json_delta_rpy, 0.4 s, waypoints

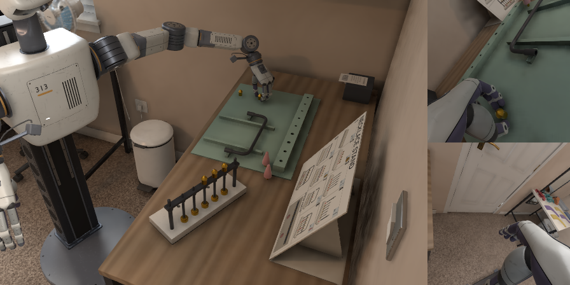R 443 -298 241, 0 -1 -100, 91 -41 0, 96, tips 15 -12 123, 21 106 124, 4 106 125, -13 107 122, -28 104 102. L 313 769 22, 0 0 -100, -99 17 0, 26, tips 15 -26 124, 24 -67 125, 7 -67 125, -10 -40 66, -21 -40 60. Base. Camera 1135 -402 897, -54 57 -62, 73 68 -1

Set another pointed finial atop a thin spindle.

{"right": {"position": {"x": -0.1, "y": -0.4, "z": -0.4}}, "left": {"position": {"x": 0.3, "y": -0.3, "z": 0.3}, "grip": 0.19, "thumb": {"thumb_x": 0.0, "thumb_y": -4.0, "thumb_z": 0.0}, "index": {"index_x": 0.0, "index_y": 4.0, "index_z": 0.0}, "middle": {"middle_x": 0.0, "middle_y": 4.0, "middle_z": 0.0}, "ring": {"ring_x": 0.0, "ring_y": -0.1, "ring_z": 0.1}, "little": {"little_x": 0.2, "little_y": 0.0, "little_z": 0.1}}, "base": {"forward": 0.0, "left": -0.1, "turn_left": 0.0}}
